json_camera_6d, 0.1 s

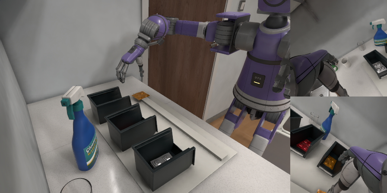R -58 -88 815, -1 86 50, -81 29 -51, 88, tips 15 -5 124, 21 99 125, 4 98 125, -13 99 121. L 259 -34 313, 0 86 51, 76 -33 56, 96, tips 15 12 123, 21 -106 124, 4 -106 125, -13 -107 122. Base. Camera 492, 0 -86 -51
{"right": {"position": [-0.058, -0.088, 0.815], "rotation": [0.586, 0.411, -0.698, -0.810, 0.291, -0.509], "gripper": 0.088, "thumb": [0.015, -0.005, 0.124], "index": [0.021, 0.099, 0.125], "middle": [0.004, 0.098, 0.125], "ring": [-0.013, 0.099, 0.121]}, "left": {"position": [0.259, -0.034, 0.313], "rotation": [-0.650, -0.389, 0.653, 0.760, -0.327, 0.562], "gripper": 0.096, "thumb": [0.015, 0.012, 0.123], "index": [0.021, -0.106, 0.124], "middle": [0.004, -0.106, 0.125], "ring": [-0.013, -0.107, 0.122]}, "base": [0.000, 0.000, 0.000]}

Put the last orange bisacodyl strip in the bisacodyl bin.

{"right": {"position": [-0.045, -0.097, 0.831], "rotation": [0.607, 0.403, -0.684, -0.794, 0.302, -0.527], "gripper": 0.088, "thumb": [0.015, -0.005, 0.124], "index": [0.021, 0.099, 0.125], "middle": [0.004, 0.098, 0.125], "ring": [-0.013, 0.099, 0.121]}, "left": {"position": [0.259, -0.034, 0.312], "rotation": [-0.650, -0.388, 0.654, 0.760, -0.326, 0.562], "gripper": 0.096, "thumb": [0.015, 0.012, 0.123], "index": [0.021, -0.106, 0.124], "middle": [0.004, -0.106, 0.125], "ring": [-0.013, -0.107, 0.122]}, "base": [0.000, 0.000, 0.000]}
